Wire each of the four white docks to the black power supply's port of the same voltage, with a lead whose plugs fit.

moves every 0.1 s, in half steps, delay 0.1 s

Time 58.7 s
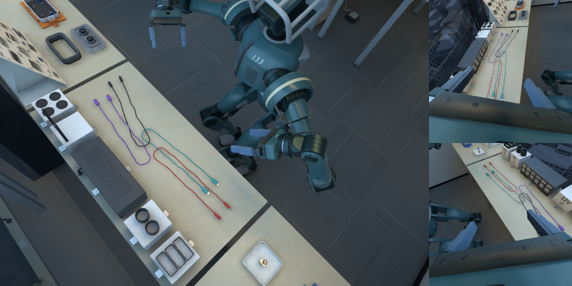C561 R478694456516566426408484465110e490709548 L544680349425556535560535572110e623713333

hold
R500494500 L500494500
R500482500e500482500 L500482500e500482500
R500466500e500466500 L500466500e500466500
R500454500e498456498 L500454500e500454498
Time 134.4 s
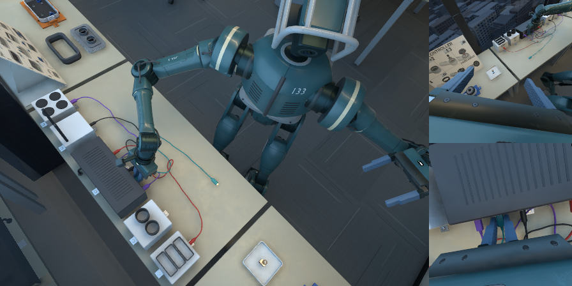C561 R456749339476594477431500573020e459700425 L630661309421556476496535594110e700694351

hold
R504490502
R512468512502498500500
R527450521502488500500
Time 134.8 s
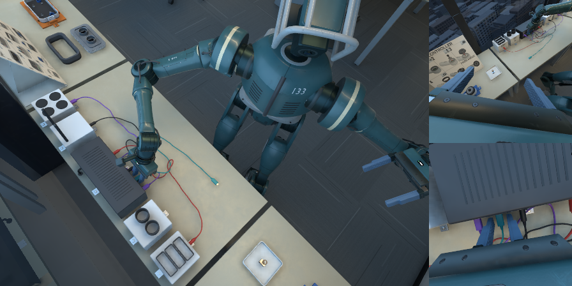C561 R457749339476594478431500573028e459699425 L630661309421556476496535594110e700694351

R545448529500466500500
R561456528500450500500
R576474518500444500500
R588490508500444500500
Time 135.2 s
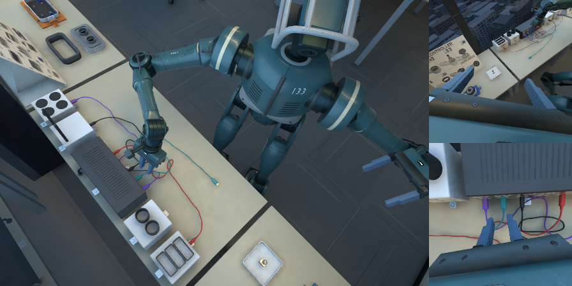C561 R466738344481594473417499555028e457695431 L630661309421556476496535594110e700694351

R594498502500444500500
R594500500500444498500
R592500502500444498500
R592500502500444498500
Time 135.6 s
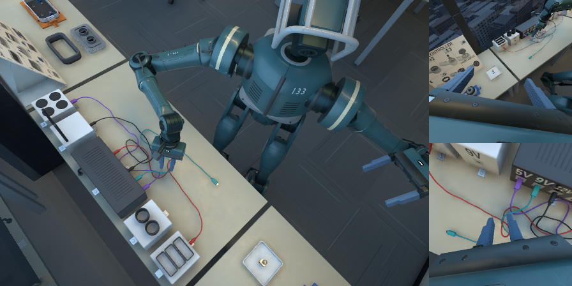C561 R486737345494594468401499515028e457696429 L630661309421556476496535594110e700694351

R594500502500444500500
R594500502500444500500
R592500504500446498500
R588504504500446498500
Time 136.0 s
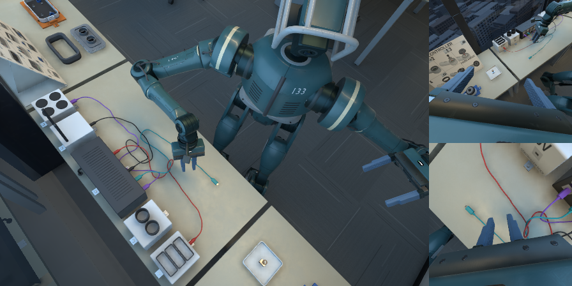C561 R507737345508594468404499472028e459699422 L630661309421556476496535594110e700694351

R582514500498450498500
R568522496498456500500
R546528495500464500500
R526528495500474498500
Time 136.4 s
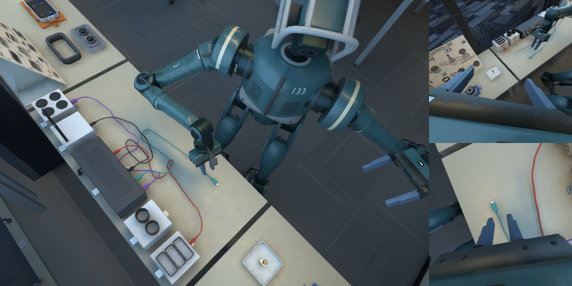C561 R523739345519594472419499442028e463703413 L630661309421556476496535594110e700694351

R514524496500484498500
R506516496500492500500
R502508498
R500504500
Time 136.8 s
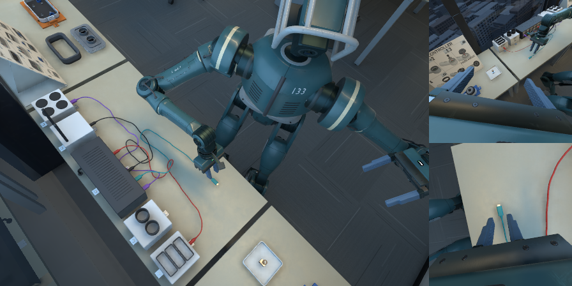C561 R528745344524594477431500428028e465706411 L630661309421556476496535594110e700694351

hold
hold
hold
R506524496
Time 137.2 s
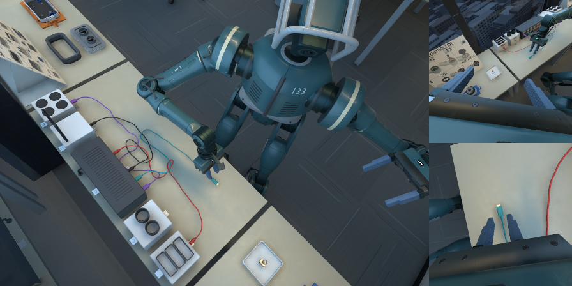C561 R528745344524594477431500428028e465706411 L630661309421556476496535594110e700694351

R512548494
R512552492
R510544492
R508532494
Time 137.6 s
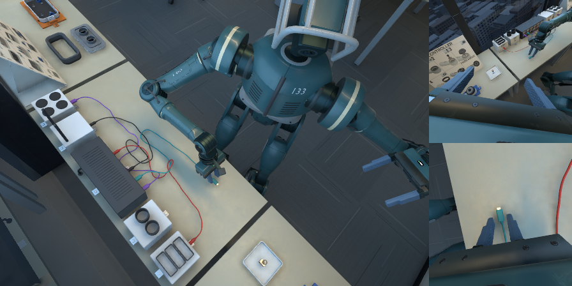C561 R530753343524594477431500428028e467709411 L630661309421556476496535594110e700694351

R506520496
R502510498
R502504498
hold
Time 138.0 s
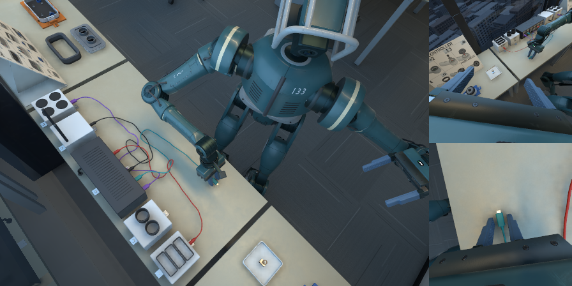C561 R532758342524594477431500428028e469712410 L630661309421556476496535594110e700694351

hold
R500502500500500500472
hold
hold
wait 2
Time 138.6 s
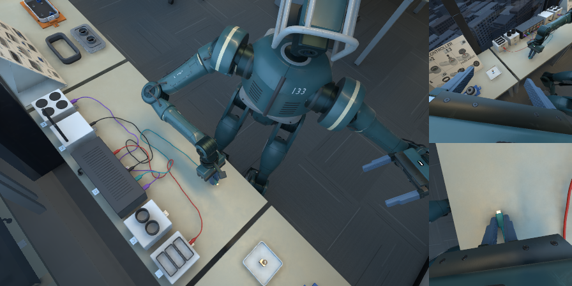C561 R532758341524594476431499428014e469712410 L630661309421556476496535594110e700694351

hold
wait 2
R500476500500510500500
R498452498500522500500e494484490
R490444490500536500500
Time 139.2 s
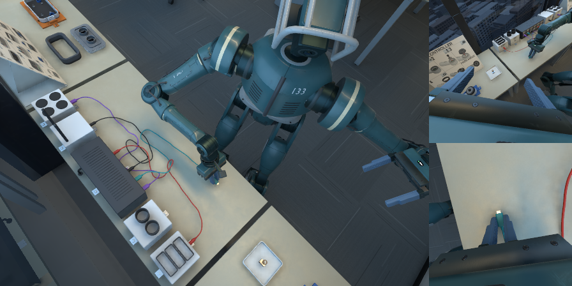C561 R532755341522594475427499432014e469711410 L630661309421556476496535594110e700694351

R480450487502548500500
R467462477500554500500
R455478469500556500500
R449492465500556500500
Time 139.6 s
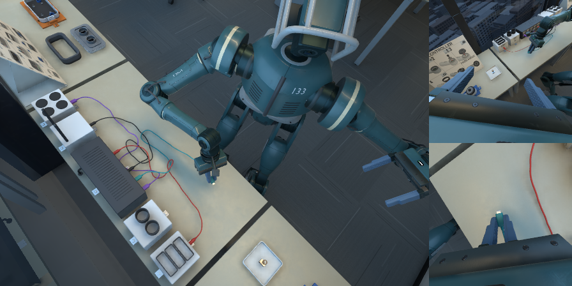C561 R526745338512594469407500463014e468709407 L630661309421556476496535594110e700694351

R447500463500556500500
R449504465500556500500
R447504465500556502500
R447504467500554502500
